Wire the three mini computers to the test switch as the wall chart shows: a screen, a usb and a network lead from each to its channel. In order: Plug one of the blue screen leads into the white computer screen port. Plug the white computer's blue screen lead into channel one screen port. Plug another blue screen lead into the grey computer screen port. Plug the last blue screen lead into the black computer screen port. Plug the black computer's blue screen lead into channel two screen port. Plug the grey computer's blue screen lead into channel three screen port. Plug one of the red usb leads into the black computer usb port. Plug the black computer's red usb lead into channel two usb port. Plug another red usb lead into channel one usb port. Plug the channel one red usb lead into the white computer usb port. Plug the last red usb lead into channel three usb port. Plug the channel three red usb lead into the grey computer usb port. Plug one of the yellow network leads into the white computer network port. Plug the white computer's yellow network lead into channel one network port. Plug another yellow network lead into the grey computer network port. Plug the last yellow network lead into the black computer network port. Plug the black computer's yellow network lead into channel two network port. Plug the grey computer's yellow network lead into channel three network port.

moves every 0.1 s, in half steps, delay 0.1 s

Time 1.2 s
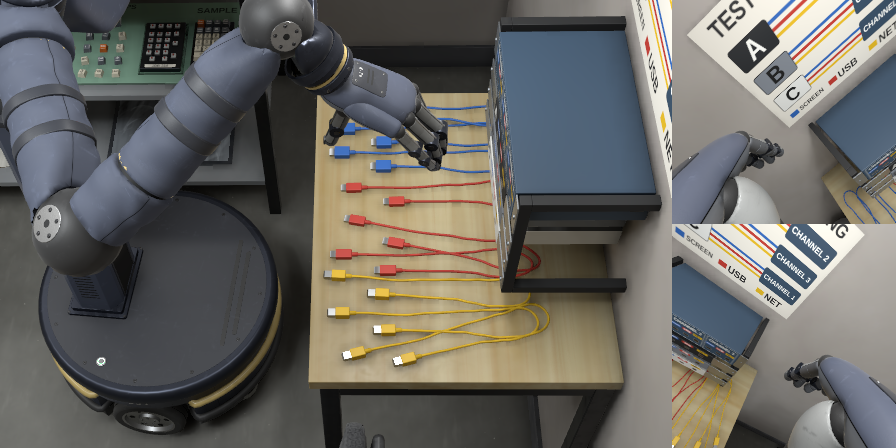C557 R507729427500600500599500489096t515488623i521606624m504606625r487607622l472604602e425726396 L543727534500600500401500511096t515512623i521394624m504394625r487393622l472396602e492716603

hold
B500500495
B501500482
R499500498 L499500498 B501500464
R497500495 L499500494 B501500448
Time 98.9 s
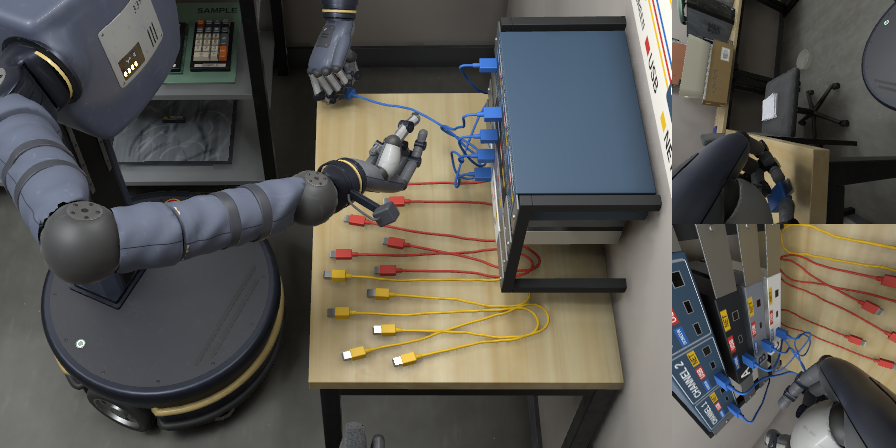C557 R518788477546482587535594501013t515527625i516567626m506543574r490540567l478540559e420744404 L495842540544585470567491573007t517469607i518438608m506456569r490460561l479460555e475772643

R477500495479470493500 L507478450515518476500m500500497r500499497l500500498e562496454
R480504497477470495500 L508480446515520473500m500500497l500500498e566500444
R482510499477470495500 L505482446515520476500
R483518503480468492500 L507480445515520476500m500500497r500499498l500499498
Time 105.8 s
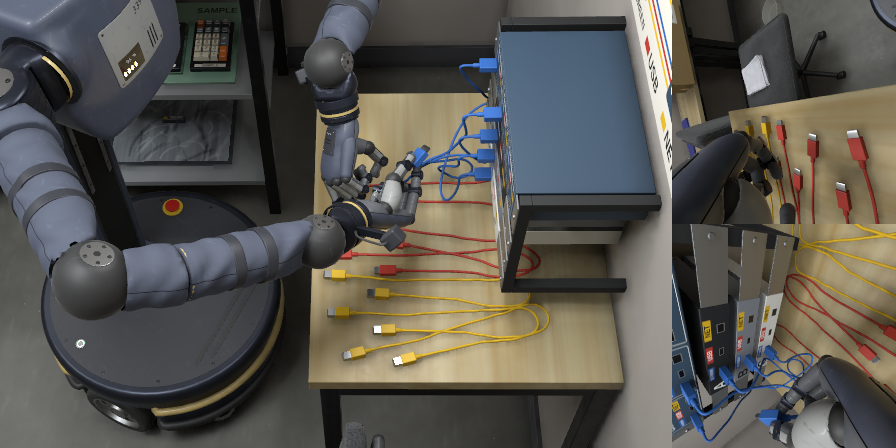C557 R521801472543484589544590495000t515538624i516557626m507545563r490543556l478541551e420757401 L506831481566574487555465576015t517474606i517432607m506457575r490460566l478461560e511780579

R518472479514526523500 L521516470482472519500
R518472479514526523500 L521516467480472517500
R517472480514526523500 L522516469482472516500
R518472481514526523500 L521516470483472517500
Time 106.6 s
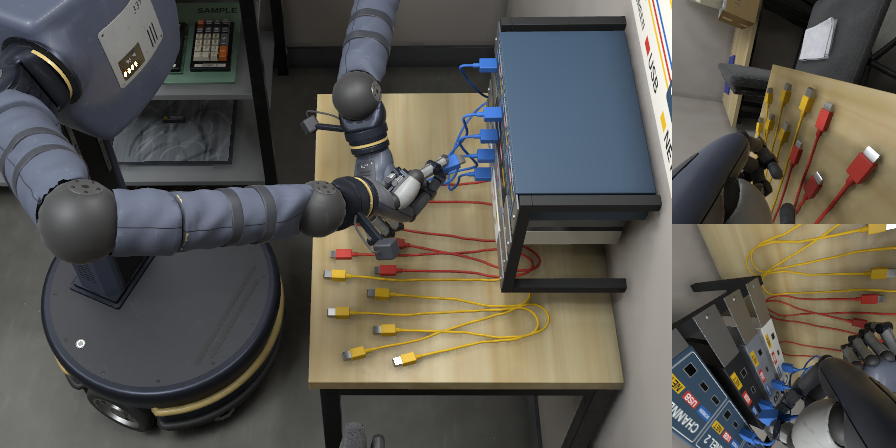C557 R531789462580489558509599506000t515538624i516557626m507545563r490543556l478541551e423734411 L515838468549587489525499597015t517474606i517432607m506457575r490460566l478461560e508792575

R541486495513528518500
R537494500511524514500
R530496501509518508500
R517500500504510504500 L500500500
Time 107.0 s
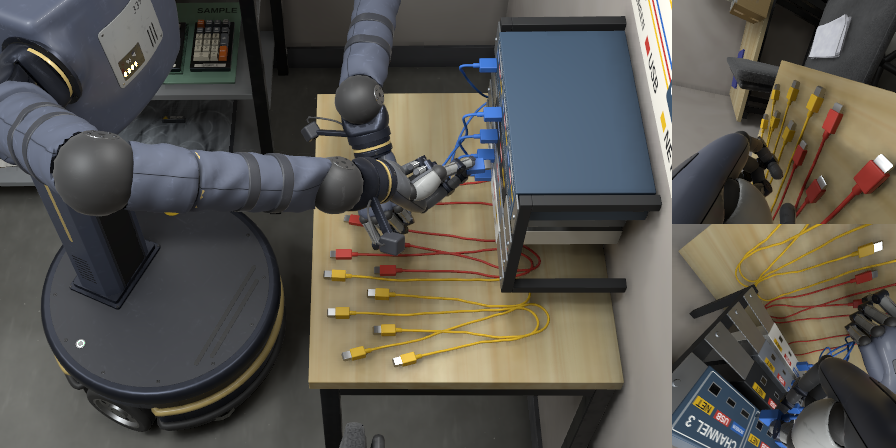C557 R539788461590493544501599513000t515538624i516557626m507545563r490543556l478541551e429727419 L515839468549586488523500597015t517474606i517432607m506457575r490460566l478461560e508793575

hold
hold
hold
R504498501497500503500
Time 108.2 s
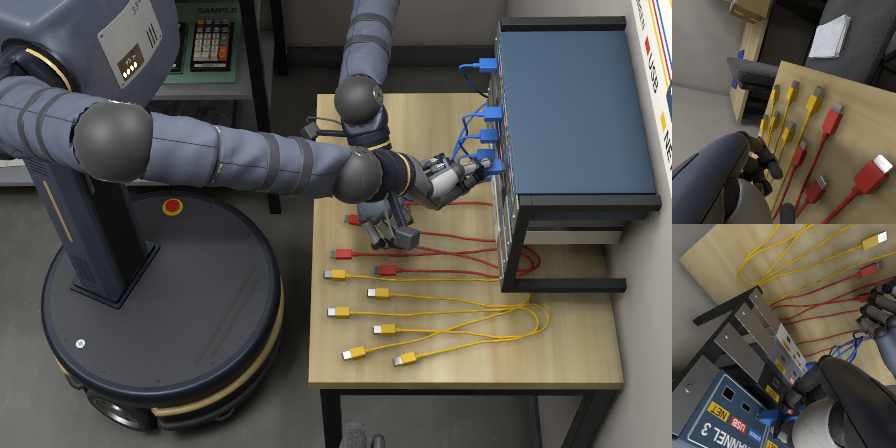C557 R543788460591497542498599512000t514539624i516558626m507545563r490543556l478541551e432725426 L515838468549586488524500597015t517474606i517432607m506457575r490460566l478461560e508793575

hold
R507496499506502500500
R513496498511502500500
R517496497
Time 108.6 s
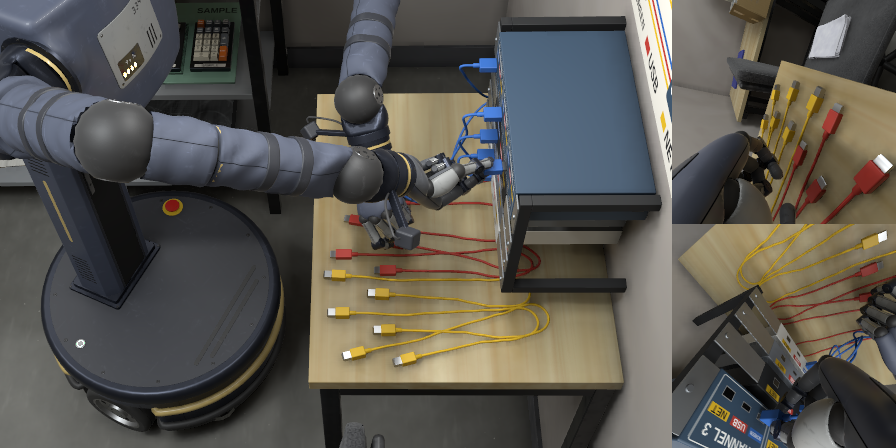C557 R544788460591497541497599515000t514539624i516558626m507545563r490543556l478541551e433726425 L515838468549586488524500597015t517474606i517432607m506457575r490460566l478461560e508793575

R524496496
R528496497501500499500
R528496497
R524496496
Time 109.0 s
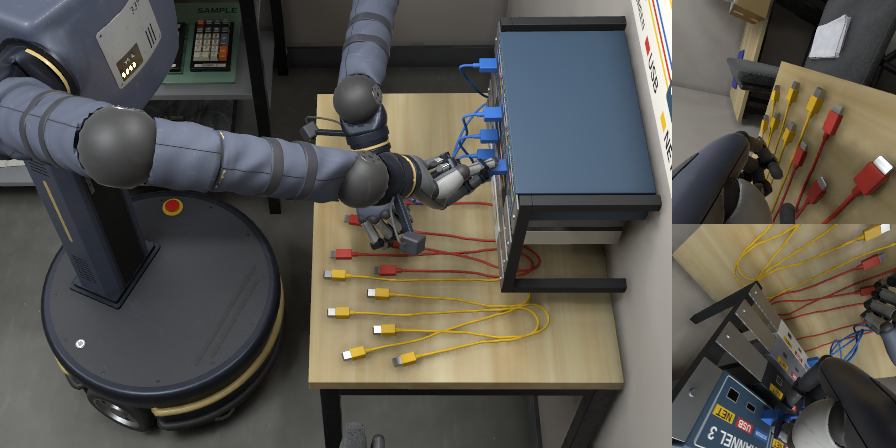C557 R546788460591496542497598517000t512539624i516558626m507545563r490543556l478541551e434727425 L514838468549586488524500597015t517474606i517432607m506457575r490460566l478461560e508793575

hold
hold
hold
R513498498 L506514503501500501500
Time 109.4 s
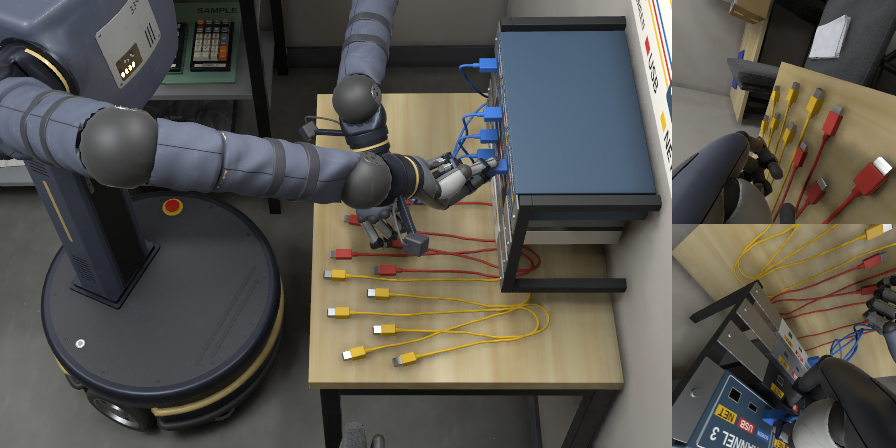C557 R546788460591496542497598518000t512540623i516558626m507545563r490543556l478541551e434728425 L514838467549586488524500597015t517474606i517432607m506457575r490460566l478461560e508793575

R506496500 L506528506
R499498501 L506538506500500503500
R496496501t507532484 L503538506500500503500e496510504
R496496501t505521491i505476488m500500502r500499502l500499501 L501532504
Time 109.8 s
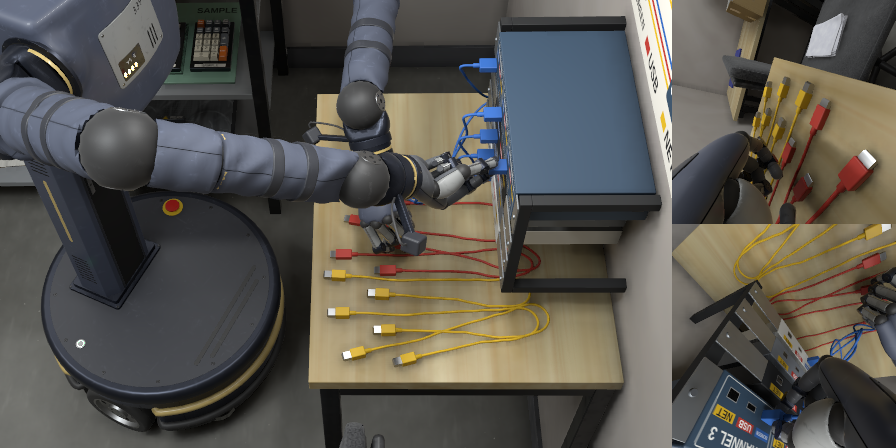C557 R545788460591495541497598517000t513539624i516558626m507545563r490543556l478541551e433727424 L515845469548587489523500597015t517474606i517432607m506457575r490460566l478461560e507796576

Rt503498498i501498497m500499504r500498506l500499503 L500520503t500496500i500504500
R499498501500502500500t502481501i500515500m500497508r500499506l501498507 L500512511t500497499i500503499m500500499r500500499l501500499
Rt501478501i499517500m500499509r500498508 L503504523t500498500i500502500m499500500l501500500
R496498501500504500500t502474500i500520499 L506504534t500497499i500503499m500500499l501500499
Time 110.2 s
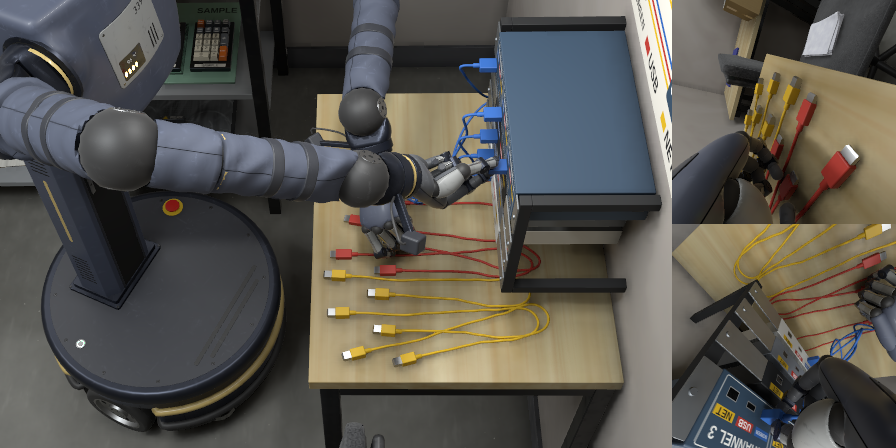C557 R545787460591495541497598517000t514537624i516560625m507544565r490541558l478540553e433727424 L515848469548587489524500597014t517474606i517433607m506457574r490460566l478461560e507796576

R494498500t502471500i499523499 L509504545t501492497i502508497m500500497r500500497l501500497
R480498494497496497500t503468499i500525498 L512504556t501487496i502513495
R467502490494484492500t500495500i500503500m500500502l500500502 L506492520t500501501i500500501m500500501r500500501l500500501
R456506476493480487500t499506501i500495501l500500502 L504498501501500501500t500498501i500502501m499500500r500499500l500500501
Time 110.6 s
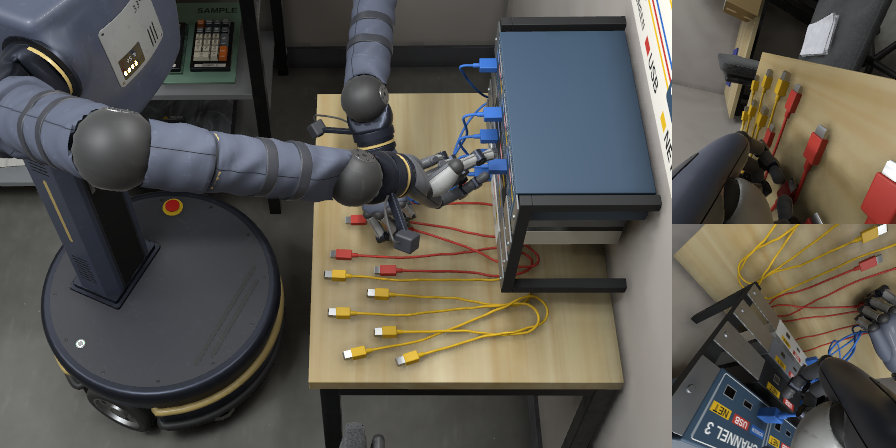C557 R541787460589494544499599515040t516508624i515583624m507544574r490540566l479539558e430727420 L517848477548587488524500597004t518467604i518439605m506457572r490460564l479461558e506796584

R453506471493478485500i500493501 L500500480t500505502i499495503m500500502r500500502l500500502
R469502483494484489500t500506500 L496498473t500503501i499497501
R487500496i500498500 L494498475
L494498477i500499500
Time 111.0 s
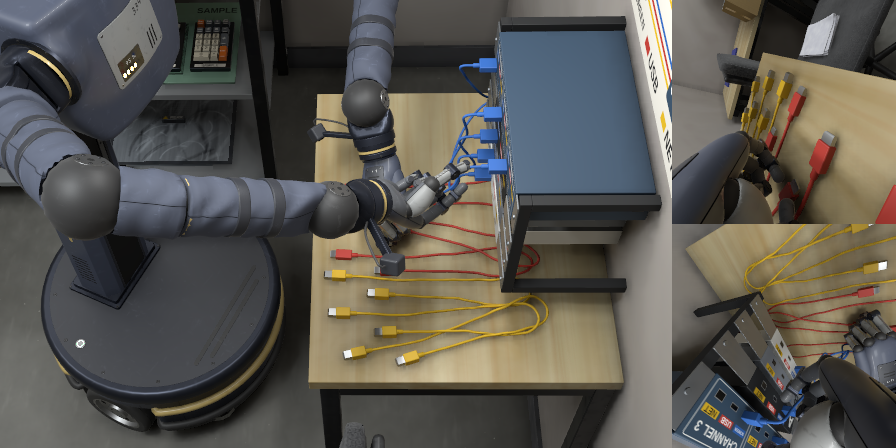C557 R534788456584489554505599512027t515518624i515576625m507543574r490540566l479539560e423732412 L516848472547588489524500597010t517471606i518435608m506457574r490460566l479461559e506796580

L496500482
L497506489
R497500497500498497500t500503500i500496500 L500510497t500496500i500504500
R487502496497488489500t500507500i500493500 L500508503499500499500t500495500i500505500
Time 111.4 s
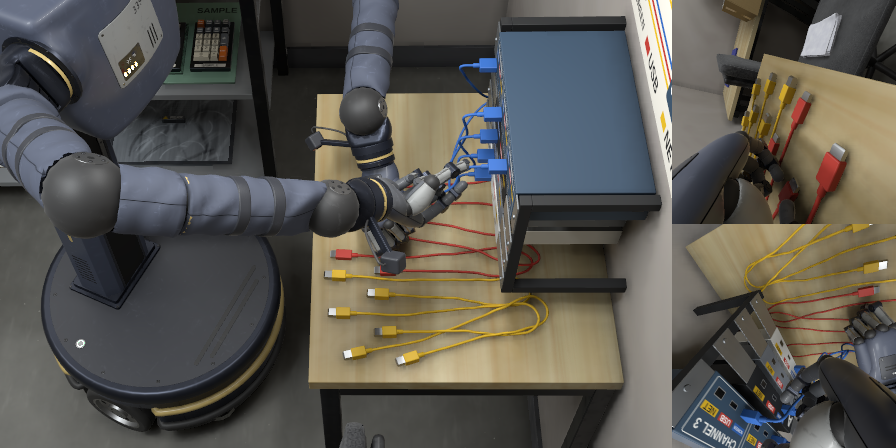C557 R535788456583489554506599511025t515518624i515575625m507543574r490540566l479539560e423732412 L515849470547588489524500597009t517471606i518436608m506457574r490460566l479461559e506797577

R474504495494480480500t500508499i501492499m500500499l500500499
R469502489494476475500t500502500i500498500m499500500l501500500 Li500505500
R469500489493474473500t500503500i500496500l501500500 L500502500501500499500t500500499i500502499
R473502493493472476500m500500501l500500501 Lt501495497i501506497m500500498r500499498l500500498
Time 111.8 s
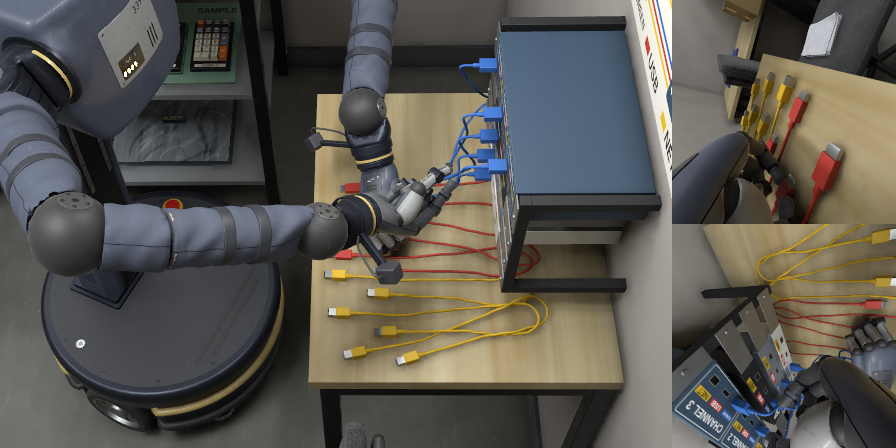C557 R528788455570479568521597509017t515524624i516569625m506543574r490540566l479539560e417744403 L515849470548587488524500597005t517468607i518440608m507457574r490460566l479461559e506798578

R476500496490472479500t500503500e484534482 L501502501500500497500t501490494i502510494m500500497r500500497
R474500495489472480500t500508498i500492498m500501500l500500499e489520489 L501502501t501489494i502511494m500500497l501500497
R473498493487470482500t501520494i502481494m500500497r500500498l500500497 L499498501t501490495i502509495m500500497r500500497
R473498493486470486500t500503499i500497499m500501500r500501500l500500499 L499482501503504497500t501495497i501506497m500500497r500500497l501499498
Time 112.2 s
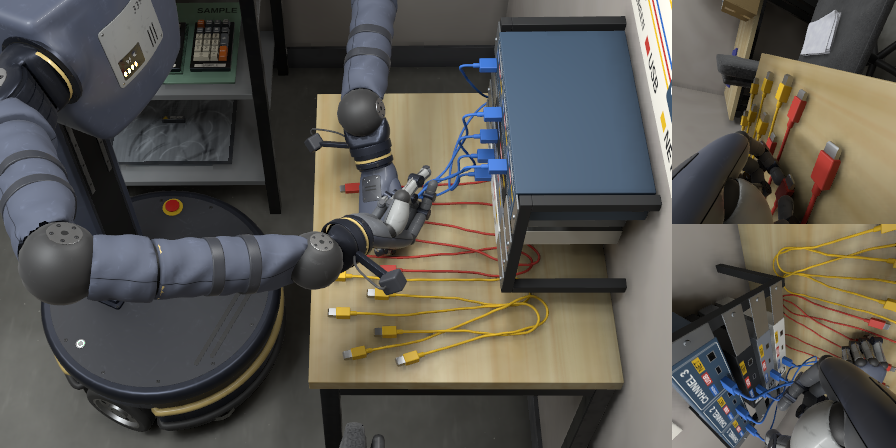C557 R521788454548476585535594507000t516538621i517555622m506543573r490540565l479539558e414749400 L515849470549586488524499597004t518467606i518440607m507457570r490460562l479461556e506798578

R474498495483472489500t500507498i501494498m500500498r500501498l500500499 L497464500506510494500t501497498i501504498m500500497l501500498
R475496497482472490500t499489504i498512504m500500502r500500502l500500502 L496458501510516490500t500497498m500500497r500500497l500500498
R475498497479470490500r500500501 L490464504514520486500m500500497l500500498
R477504500477470492500 L487472504517524483500m500500497r500499497l500500498
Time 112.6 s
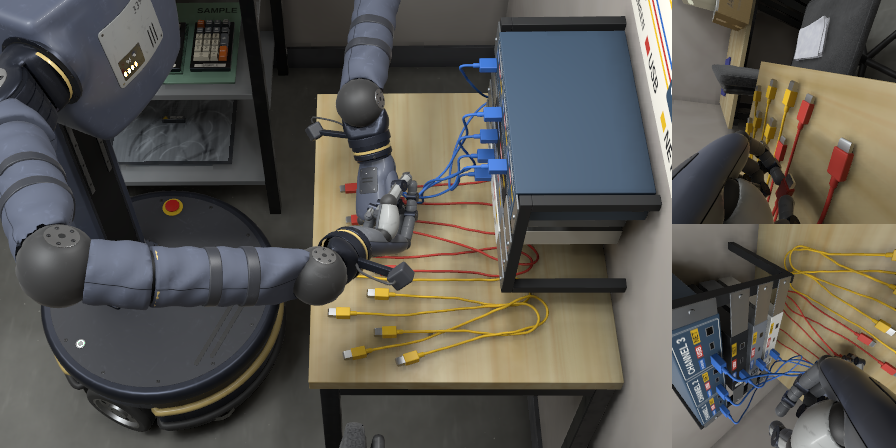C557 R515788453527487595541591501008t515530624i515564625m506544574r490540566l478539560e414748400 L514841471555583489536489593004t518467606i518440607m507456566r490460559l479460554e508791577

R482512502479470493500 L484478504518528481500
R483520506482468490500 L485484507520530483500m500499498r500499498l500499498
R486530511483468489500i500501500 L485484507520528483500e508460483
R490540516483468486500 L485484507518528481500e507460482
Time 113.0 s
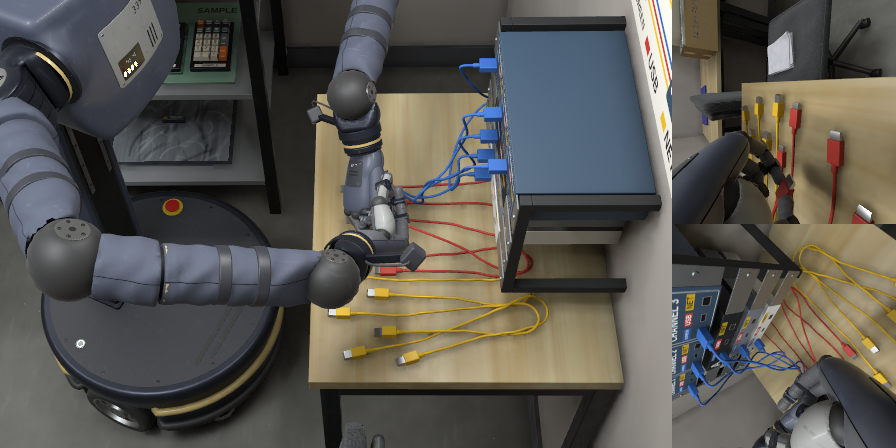C557 R511792455506498600546589499011t515528625i515565626m506544574r490540566l478539560e418749402 L512838472562577488550473582004t518467606i518440607m507456564r491459557l479459552e510783574

R493548518484468485500 L485482507518528481500m500499499r499499499l500499499
R495554523487468485500e538522518 L485484507518528481500
R496556524487470485500 L485484507520528480500
R496556524486468483500 L485484507520528480500
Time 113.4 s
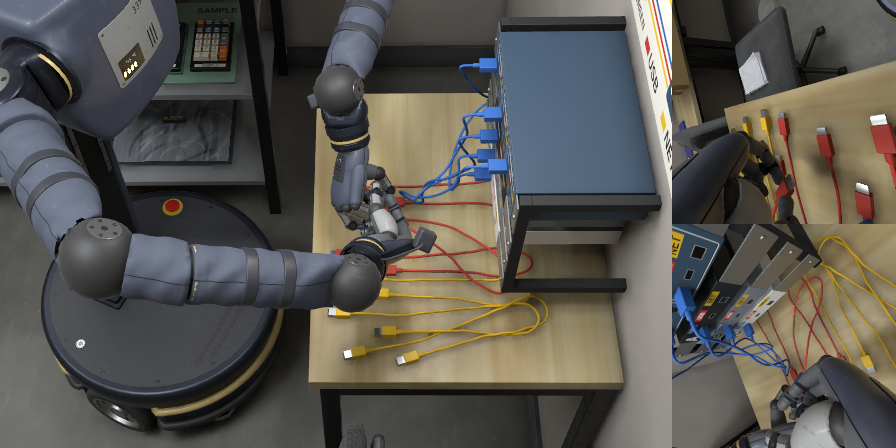C557 R508806460480511597558582502011t515528625i515565626m506544574r490540566l478539560e426754405 L508833474571568483561452563005t518467606i518440607m507455563r490458556l478458551e511776570

R495554523486468483500 L485484507518528481500
R495556523487468485500e531544517 L485484507518528481500
R495554523487470485500e528540517 L486484509518528481500
R496544518490476487500e523524517 L486484509518528481500
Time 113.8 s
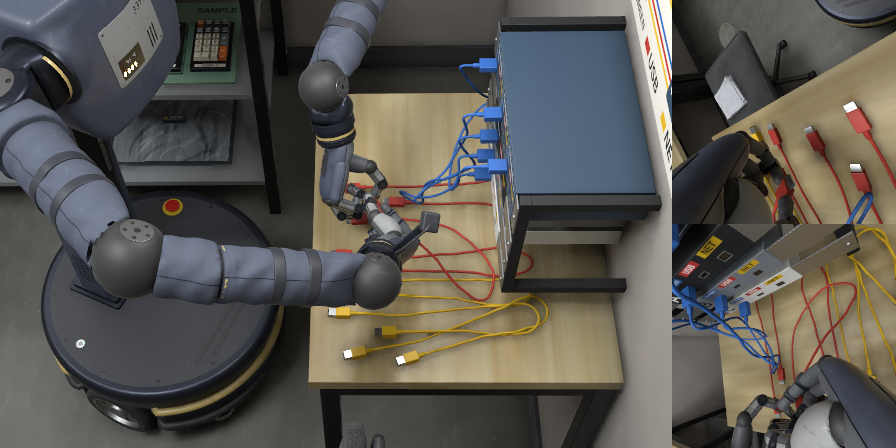C557 R506817464462522590565576508011t515528625i515565626m506544574r490540566l478539560e433762409 L506830475575561477564438544005t518467606i518440607m507455563r490458556l478458551e511770567

R497530514493482490500 L486484509520528480500
R497516509 L485482507520528480500
R497504503499498499500 L485484507520528483500
R500500500499500499500 L487488507515522487500
